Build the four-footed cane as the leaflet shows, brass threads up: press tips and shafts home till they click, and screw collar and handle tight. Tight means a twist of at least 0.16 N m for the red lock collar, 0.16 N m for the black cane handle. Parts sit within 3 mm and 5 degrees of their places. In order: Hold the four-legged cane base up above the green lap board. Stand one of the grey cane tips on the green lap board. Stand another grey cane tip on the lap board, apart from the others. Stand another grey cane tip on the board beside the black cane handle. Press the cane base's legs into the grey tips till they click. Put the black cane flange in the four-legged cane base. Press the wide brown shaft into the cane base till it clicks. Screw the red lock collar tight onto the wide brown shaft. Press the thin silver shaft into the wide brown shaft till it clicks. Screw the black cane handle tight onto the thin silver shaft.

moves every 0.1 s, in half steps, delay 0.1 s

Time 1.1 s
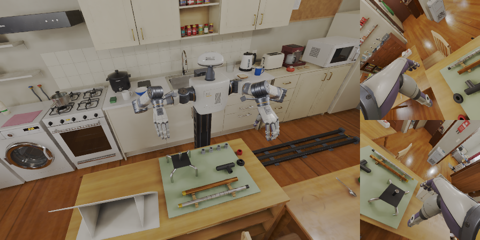C536 R468648431500600500524500403096t515488623i521606624m504606625r487607622l472604602e415649503 L597646413500600500477500597096t515512623i521394624m504394625r487393622l472396602e647635487

hold
B500495496
B500484486
B500469473
B500455461
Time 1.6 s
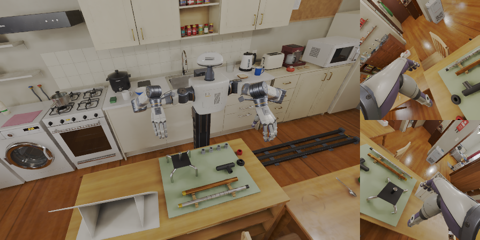C536 R462648433499600500521500402096t515488623i521606624m504606625r487607622l472604602e412649504 L591646411499600500479500598096t515512623i521394624m504394625r487393622l472396602e643635485

B502445453
B504442450
B506444451
B507453457
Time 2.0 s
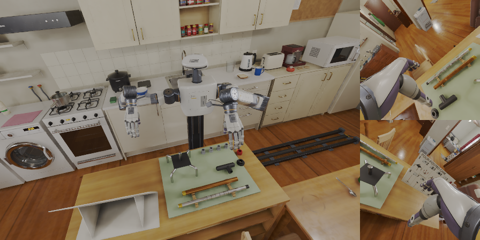C536 R420649439500600500508500400096t515488623i521606624m504606625r487607622l472604602e385649517 L545646401500600500493500600096t515512623i521394624m504394625r487393622l472396602e612635468

B506464467
B504479480
hold
hold
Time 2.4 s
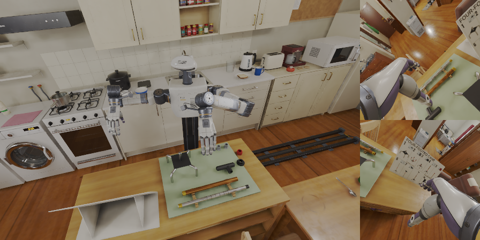C536 R396649445501600500499500400096t515488623i521606624m504606625r487607622l472604602e366649527 L517646396501600500501500600096t515512623i521394624m504394625r487393622l472396602e586635455

hold
hold
hold
hold
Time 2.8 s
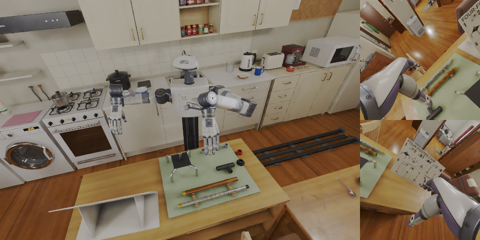C536 R400648445500600500499500400096t515488623i521606624m504606625r487607622l472604602e366649527 L521646396500600500501500600096t515512623i521394624m504394625r487393622l472396602e587635455

hold
hold
hold
hold
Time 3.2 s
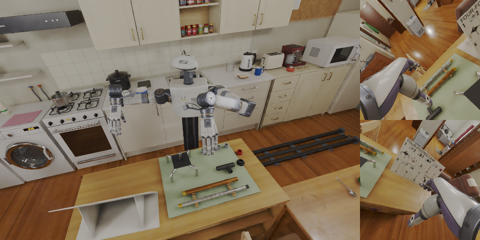C536 R399648445500600500499500400096t515488623i521606624m504606625r487607622l472604602e366649527 L520646396500600500501500600096t515512623i521394624m504394625r487393622l472396602e587635455

hold
hold
Re498492508 L500502500e502498500
R502500500e499482516 Le504496499
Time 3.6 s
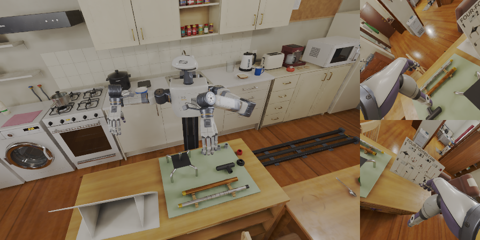C536 R399648445500600500499500400096t515488623i521606624m504606625r487607622l472604602e366649527 L520646396500600500501500600096t515512623i521394624m504394625r487393622l472396602e587635455

Re498474522 Le506492499
R500502500e497468526 Le506490499
Re498462528 Le508488500
R500502500e498456532 Le508486500
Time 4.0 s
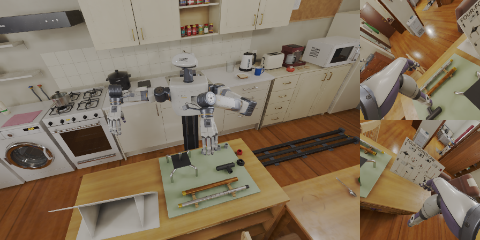C536 R399648445500600500499500400096t515488623i521606624m504606625r487607622l472604602e366644531 L520646396500600500501500600096t515512623i521394624m504394625r487393622l472396602e588633455

Re500450533 Le510484500
Re500446533 Le510484500
Re500442531 L502502500e510482500
Re500440529 L500502500e510482502
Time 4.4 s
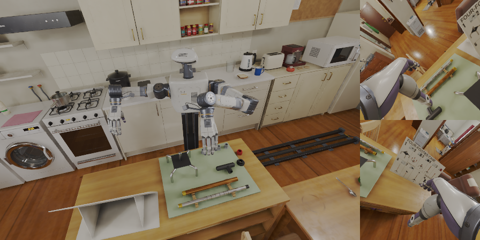C536 R399649445500600500499500400096t515488623i521606624m504606625r487607622l472604602e365634537 L520646396500600500501500600096t515512623i521394624m504394625r487393622l472396602e589630455

Re501442525 Le508480502
Re502444523 Le508480502
Re502446519 Le508480502
Re501450515 Le506480501
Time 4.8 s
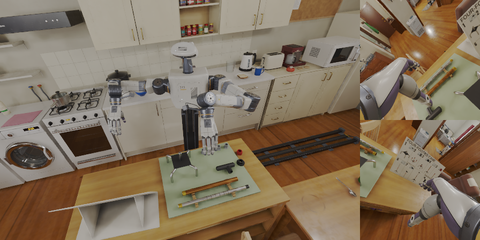C536 R399649445500600500499500400096t515488623i521606624m504606625r487607622l472604602e366622542 L520646396500600500501500600096t515512623i521394624m504394625r487393622l472396602e591626455

Re502454513 Le506482501
Re502456511 Le504484503
R500500500e501464506 L500500500e504486503
Re501470504 L500498500e504486503
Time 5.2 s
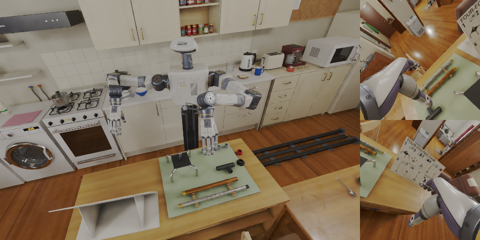C536 R399649445500600500499500400096t515488623i521606624m504606625r487607622l472604602e366612545 L520647396500600500501500600096t515512623i521394624m504394625r487393622l472396602e592622456

Re501474504 Le502488502
R500500502e500482502 Le502492500
Re499488504 L500498500
hold
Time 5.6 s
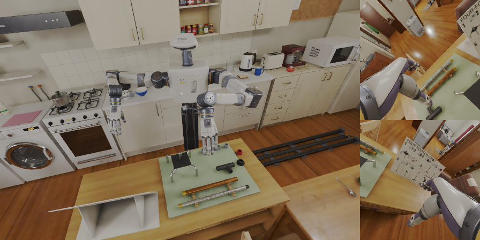C536 R399648445500600500499500400096t515488623i521606624m504606625r487607622l472604602e366607546 L520646396500600500501500600096t515512623i521394624m504394625r487393622l472396602e593620456

hold
hold
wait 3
Li501500500r500508501l500501501
Li502500500m501500500r500538496l502520507
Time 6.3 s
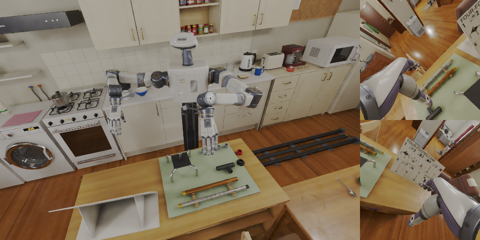C536 R399648445500600500499500400096t515488623i521606624m504606625r487607622l472604602e366606546 L520646396500600500501500600096t515512623i521394624m504394625r487393622l472396602e593619456

Lm502500500r502563471l505552499
Li502500500r502555450l507563472
Lr502529451l505543452
Lr501506471
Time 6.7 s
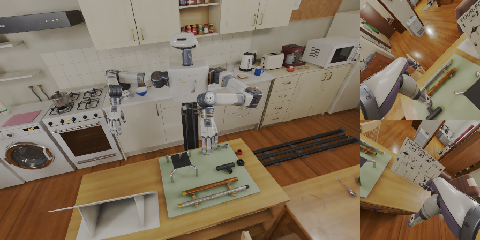C536 R399648445500600500499500400096t515488623i521606624m504606625r487607622l472604602e366606546 L520646396500600500501500600096t515512623i523395624m506394625r489454596l476446602e593619456

Ll500500480
Lr501499497
Ll501500498
Ri501500500r500492501l500499501 Lr500500499
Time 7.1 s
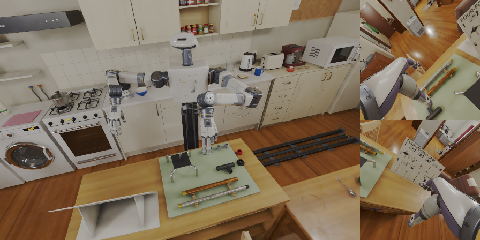C536 R399648445500600500499500400096t515488623i521606624m504606625r487607622l472604602e366606546 L520646396500600500501500600096t515512623i524395624m506394625r490460567l478461560e593619456

Ri502500500m501500500r500462496l502480507
Rm502500500r502437471l505448499
Ri502500500m502500500r502445450l507437472
Rr502471451l505457453
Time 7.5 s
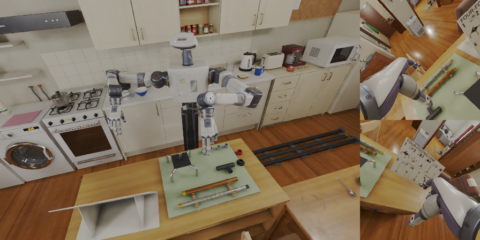C536 R399648445500600500499500400096t515488623i523605624m505606625r488555608l475568608e366606546 L520646396500600500501500600096t515512623i524395624m506394625r490460566l479461560e593619456

Rr501494471l502484460
Rl500500483
Rr501501497l501500497
R511502496t500511501i500485501m500488500r500501498l501501497 L503506507500502500500t500489501i500515501m500512500
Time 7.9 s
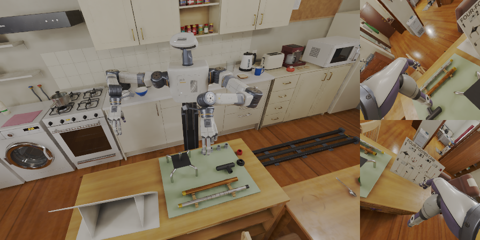C536 R399648445500600500499500400096t515488623i524605624m506606625r490540567l478538563e366606546 L520646396500600500501500600096t515512623i524395624m506394625r490460566l479461560e593619456

R528506491500502500500t500512501 L506518522500508500500
R549510487500504500500t500513501i500487500m500488500 L513530537500514500500t500487501i500513500m500512500
R569514483500506500500t500512500i500490500m500488500l500500499 L517542548500518500500t500488500i500510500m500512500
R584516478500506500500t500513500i500488500m500488500 L521548557500522500500t500487500i500512500m500512500
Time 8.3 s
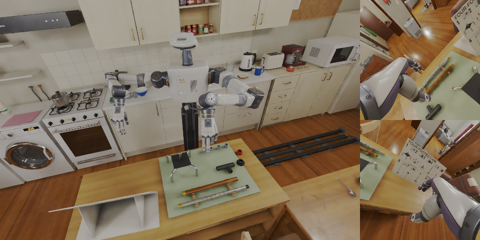C536 R406650443500600500497500400076t515501624i524590625m506594625r490540566l479539560e366609541 L521651402500600500508500600076t515500624i524410625m506407625r490460566l479461560e597622458

R590520477500506500500t500512500i500488500m500488500 L520554563502524500500t500488500i500512500m500512500
R593520476500508500500t500511500i500489500m500488500 L521556567502526500500t500489500i500511500m500512500
R591518475500508500500t500511500i500495500m500488500 L521556567500526500500t500490500i500505500m500510500e555522542
R593518476500508500500t500509500i500495500m500495500 L521556569500526500500t500497500i500504500m500505500
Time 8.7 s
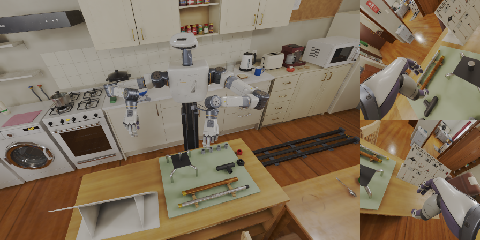C536 R425654438500600500492500400047t515515624i524575626m506578625r490540566l479539560e367621523 L526662415500600500525500597047t515485624i524425626m506422625r490460566l479461560e608629465

R593520476500508500500t500502500i500497500m500495500 L523556568502526500500t500497500m500503500
R593520476500506500500t500502500i500497500e555546397 L523556568502526500500t500501500
R593520476500506502500t500506499i500496499m500495499l500500499e563538400 L523556568500526500500t500492499i499505499m500505499r500500499l500500499
R592520478500508502500t500502500i500499500m500499500 L521556569500526500500t500497500i500501500m500501500r500499500
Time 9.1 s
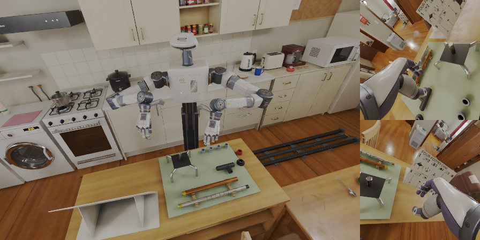C536 R444658433500600500487500401036t515521624i524572626m506572625r490540566l479539560e376633500 L531674429500600500543500590040t515482624i524427625m506426625r490460566l479461560e620633475

R594520478500508500500 L521556569502526500500t500490499i500504500m500505499r500500499
R595520476500508500500l501500500 L521558569502526500500t500501500i500498500m501498500r500500501
R591520475500506500500 L521558567500524500500i500498500l500500501
R591524475500506500500 L522562565500524500500
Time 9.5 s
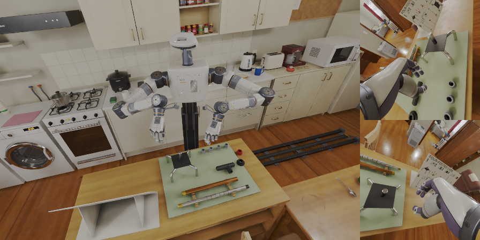C536 R463662427500600500481500402034t515523624i524571625m506571625r490540566l479539559e391640481 L535686444500600500559500581032t515476624i523429625m506429625r490460566l479461559e629637486

R586530478500508500500e580518447 L519564559500522500500
R582540480 L515572550502518500500
R569552483498506500500 L511574537502514502500
R545564489 L508572522500510500500
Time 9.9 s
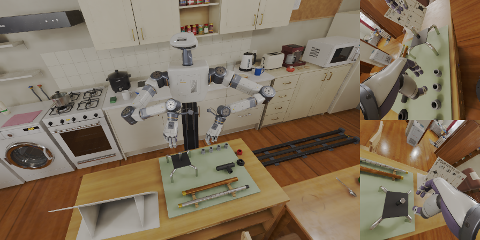C536 R481669423500600500477500403034t515522624i524571625m506571625r490540566l479539559e408645469 L539700455500600500570500571037t515479624i524427625m507427625r490460567l478461560e634640497

R524570494 L504568511
R507566497 L499560504e494520501
R500556500 L498550502
R498544500 L500538500
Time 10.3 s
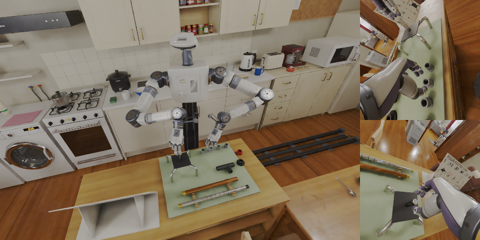C536 R486683421500600500475500403034t515522624i524571626m506571625r490540566l479539559e414652469 L540713458500600500573500569037t515479624i524427625m507427625r490460567l478461560e634644500

R500534500 L502532500
R500522500e495502503 L500522500
L500512500
hold
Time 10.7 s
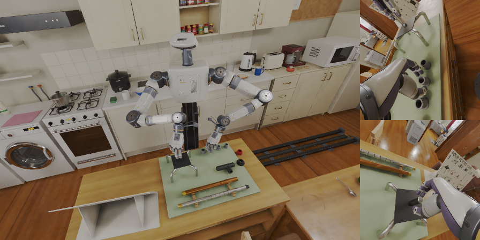C536 R485689421500600500475500403034t515522624i524571625m506571625r490540566l479539559e413655471 L540719458500600500572500569037t515479624i524427625m507427625r490460567l478461560e633647500

R500500500
L500498500
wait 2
L500498498
hold
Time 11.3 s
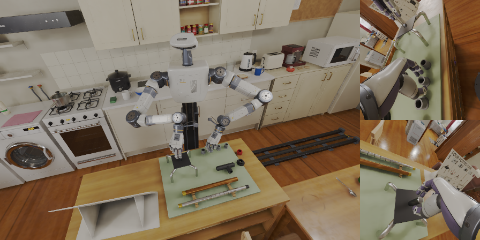C536 R485689421500600500475500403034t515522624i524571625m506571625r490540566l479539559e413654471 L540719458500600500572500569037t515479624i524427625m507427625r490460567l478461560e633647500

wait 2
Rt501513500i498494500m498494501
Rt501514500i498494501m498492500
Rt501515499i499494500m498492499
Rt502515498i499493500m500491498
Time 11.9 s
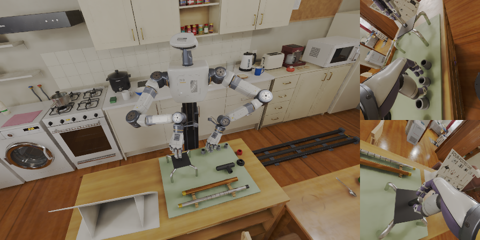C536 R485689421500600500475500403021t516531625i522567626m504567626r490540566l479539559e413654471 L540719457500600500572500569037t515479624i524427625m507427625r490460567l478461560e633647500

Rt502520496i499491499m500491498
Rt502522494i499492499m500491498
Rt502524492i499489497m500490497
Rt501524492
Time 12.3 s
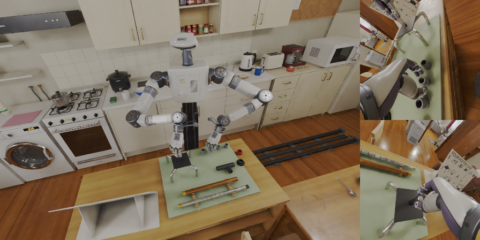C536 R486689422500600500475500403011t516536626i522563627m503561626r490540566l479539559e413654471 L540719457500600500572500569037t515479624i524427625m507427625r490460567l478461560e633647500

Rt500524492
hold
Rt498521492
Rt497518493
R500498500 Lt500495500i500506500m500505500
R500478500 L500502500t500489500i500512500m500511500
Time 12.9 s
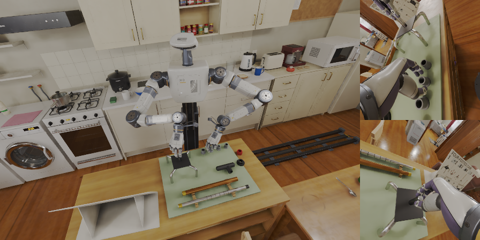C536 R485689421500600500475500403010t515537626i522564627m503561626r490540566l479539559e413654471 L540719457500600500572500569037t515479624i524427625m507427625r490460567l478461560e633647500

R500452500 L500504500m500511500
R500424500 L500504502t500493499i500503499m499503499r500500499l500500499
R500408502500498500500 Lt502483495i499506497m499505497r500500497l501500497
R498406502500496500500 L500504502t503472489i498511495m499509495
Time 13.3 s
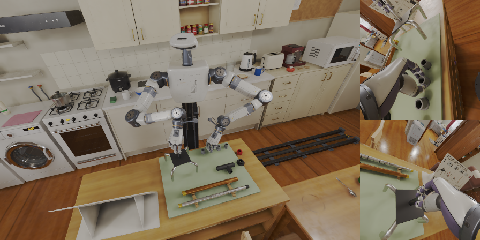C536 R485679421500600500475500403010t513537626i522562627m503561627r490540566l479539559e413652469 L540719457500600500572500569021t515471624i524436625m506435625r490460566l478461560e633647500

R494410501500490500500e493454482 Lt504473489i498514495m500511495r500500497
R485418503500482500500e479454492 L500504500t504474489i498516495m500512495r500500497l501500497
R476424506500474500500e465460503 Lt504476490r500500497
R472444509500468500500e454472515 L500504502m499512496r500500497
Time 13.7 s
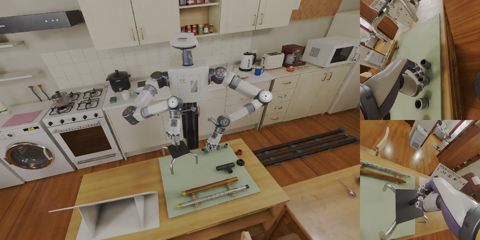C536 R483661422500600500485500401010t513537626i522562627m503561627r490540566l479539559e412643466 L540720457500600500572500569014t515466623i524437624m507437623r490460562l479461556e633648500

R470464508500464500500e446484526 L500506502r500500497l500500498
R467480510500460500500e444490534
R468488508500460500500e448492537 L500504502i497513496r500499497l500499498
R468490508500460500500e445492540 L500484502
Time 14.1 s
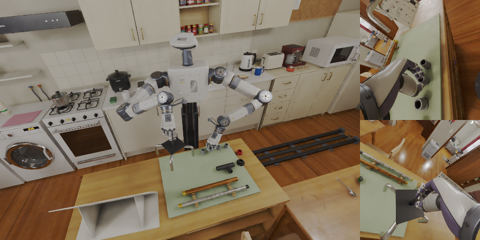C536 R477655424500600500512500401010t513537626i522562627m503561627r490540566l479539559e402639471 L540720457500600500572500569012t515466623i524438624m506439624r490460559l479461554e633648500

R468490508500460500500 L498458500
R467490510500462500500 L492428490t503480493i498512496m500508497r499499498l500499499
R469488510500462498500 L480414480t502486496i499510497m500505498
R467488510500460498500 L458430457r500499499l500499499
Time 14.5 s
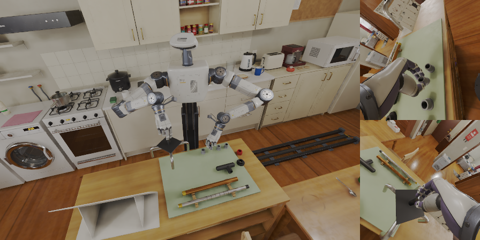C536 R470654426500600500539500408010t513537626i522562627m503561627r490540566l479539559e392637479 L539710456500600500572500569013t515466623i523437625m506438624r490459557l479460552e634645499

R467490510500460500500 L435460436i499509497r500498499l500499499e447504420
R468492508500460500500 L424484422t502482494i499511496m500508497
R468492506500460500500 L420494419
R468488508500460500500 L420498421i498512496
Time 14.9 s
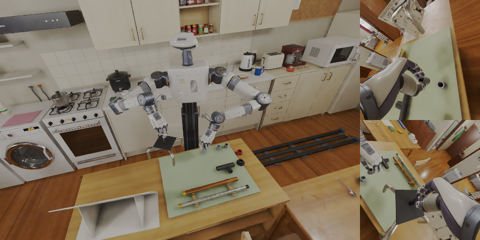C536 R464652427501600500564500423010t513537626i522562627m503561627r490540566l479539559e385636487 L525702443501600500572499569014t515467623i524438625m506439624r490457556l478458551e624645485

R469488512500460500500 L421498423t503479492i498512496m500509497
R467488512500460500500 L420498421t503476491i497513496m499510496
R467490510500462500500 L422500421
R470490508500464500500 L422502421t503477491e412500450
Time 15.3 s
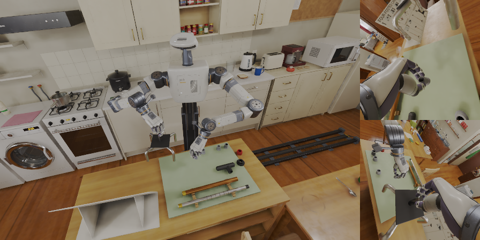C536 R457650430500600500583500445010t513537626i522562627m503561627r490540566l479539559e381635492 L508702426501600501573499569013t515466623i524438625m506439624r490457556l478458551e607648470

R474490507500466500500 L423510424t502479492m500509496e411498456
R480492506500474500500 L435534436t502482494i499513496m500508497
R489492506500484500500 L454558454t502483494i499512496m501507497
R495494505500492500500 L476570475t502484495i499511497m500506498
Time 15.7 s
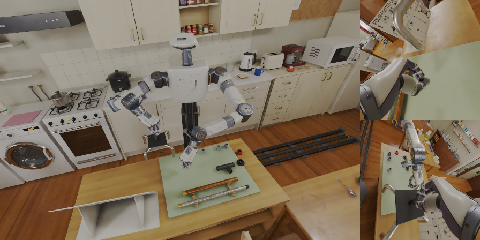C536 R452649431501600500593499464010t513537626i522562627m503561627r490540566l479539559e380634493 L493707411501600501572499569013t515466624i524438625m506439624r490457556l478458551e588648461

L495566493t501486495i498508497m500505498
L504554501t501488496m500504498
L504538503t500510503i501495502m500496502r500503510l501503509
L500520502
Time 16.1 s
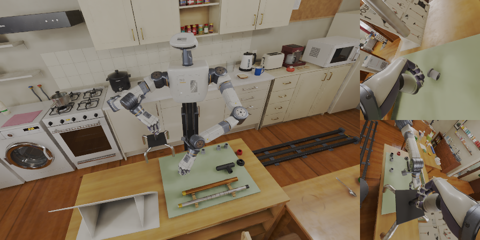C536 R451649431501600500594499466010t513537626i522562627m503561627r490540566l479539559e380634493 L491719409501600500572499569000t515455620i522445623m506443623r490457556l478458551e581654462

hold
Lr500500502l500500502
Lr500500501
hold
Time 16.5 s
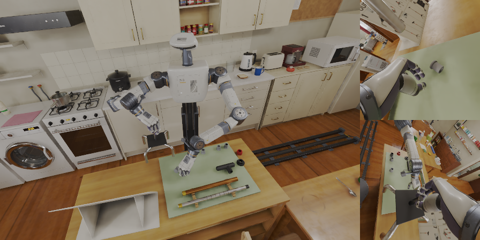C536 R451649431501600500594499466010t513537626i522562627m503561627r490540566l479539559e380634493 L491720409500600500572500569013t515467624i524439626m506439625r490460565l479461559e581656463

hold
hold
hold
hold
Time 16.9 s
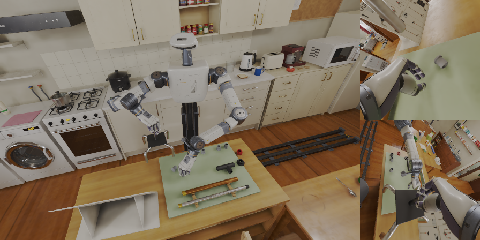C536 R451649431501600500594499466010t513537626i522562627m503561627r490540566l479539559e380634493 L491720409500600500572500569013t515468624i524439626m506439625r490460566l479461559e581656463

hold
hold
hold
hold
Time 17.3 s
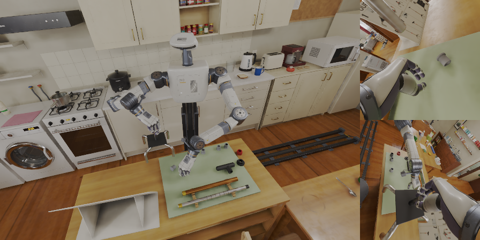C536 R451649431501600500594499466010t513537626i522562627m503561627r490540566l479539559e380634493 L491720409500600500572500569013t515468624i524439626m506439625r490460566l479461559e581656463

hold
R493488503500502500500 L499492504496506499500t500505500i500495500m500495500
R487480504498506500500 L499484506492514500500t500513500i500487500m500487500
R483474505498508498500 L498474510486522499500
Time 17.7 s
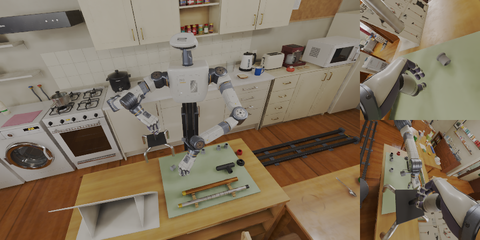C536 R450648431501600500594499465010t513537626i522562627m503561627r490540566l479539559e380634494 L491720410501600498574501567018t515470624i524437626m506437625r490460566l479461559e581656463

R482474507498508498500 L497470514484528499500
R485474505498506498500 L497470514482530498500
R485476503498506500500 L497474514482532500500
R485476503498506500500 L493482515482532500500
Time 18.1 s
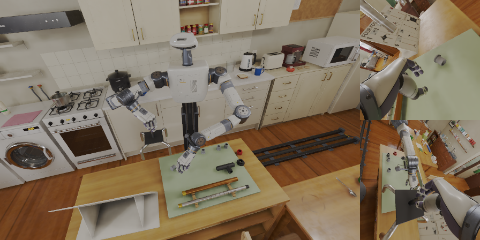C536 R447644432502600499592497460010t513537626i522562627m503561627r490540566l479539559e377632496 L490714412500599486586507550039t515480624i524426626m506426625r490460566l479461559e585653463

R485476505498506500500 L490490518482532500500
R485476505498506498500 L486496520480534500500
R485480505498506498500 L486498518480534500500
R491486502 L486502518482532498500
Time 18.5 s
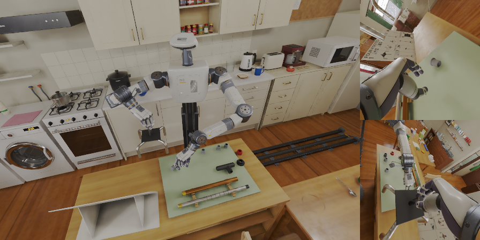C536 R444639433503600498590496456010t513537626i522562627m503561627r490540566l479539559e376630499 L488712415494596473596513527039t515481624i524426626m506426625r490460566l479461559e588650463

R498492502500502500500 L488502518482532498500
L486500518480532500500e502476490
L488500518480532500500e498472487
L486500518482532500500e496472487
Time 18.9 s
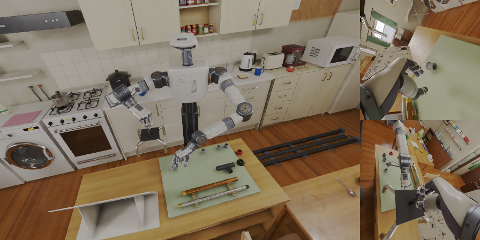C536 R443639433503600498589496455010t513537626i522562627m503561627r490540566l479539559e375629500 L485712417487591461599515502039t515481624i524426626m506426625r490460566l479461559e589647461

L486500520482534498500
L486502518482534498500
L486500518482532500500
L486502518482530500500
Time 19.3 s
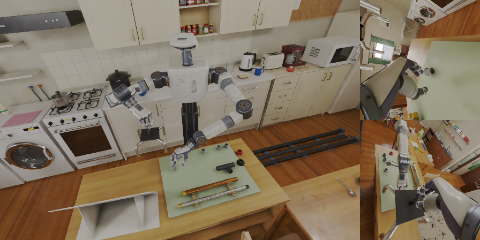C536 R443639433503600497589496455010t513537626i522562627m503561627r490540566l479539559e375630499 L481712421477586453596512476039t515481624i524426626m506426625r490460566l479461559e587640458

L484502519484530501500e441406468
L489500514482528498500e412376462
Re500496500 L494498509480528498500e417394475
L491502516482530498500e441442488
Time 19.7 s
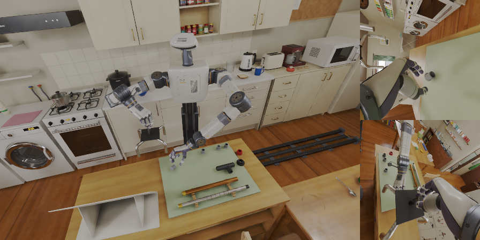C536 R443639433503600498589496455010t513537626i522562627m503561627r490540566l479539559e375630499 L478711424467579448589508455039t515481624i524426626m506426625r490460566l479461559e576623452

L490504518484532499500e464476495
L490510510486526499500e474496497
Re500500500 L489522502490518500500e478516500
L488534498494510499500e482530500
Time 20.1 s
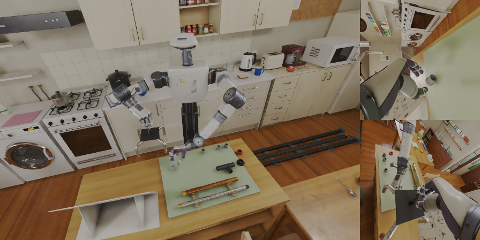C536 R443639433503600497589496455010t513537626i522562627m503561627r490540566l479539559e375629499 L476713426457573447578501438039t515481624i524426626m506426625r490460566l479461559e567615451

L489534492e487534502
L491532492e489534502
L493526495e493528503
L495516495e496522501
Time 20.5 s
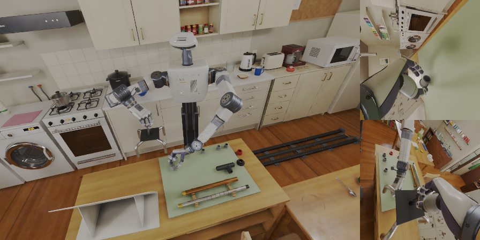C536 R443639433503600497589496455010t513537626i522562627m503561627r490540566l479539559e375629500 L473720425455572447576500435039t515481624i524426626m506426625r490460566l479461559e564622451

hold
hold
hold
hold
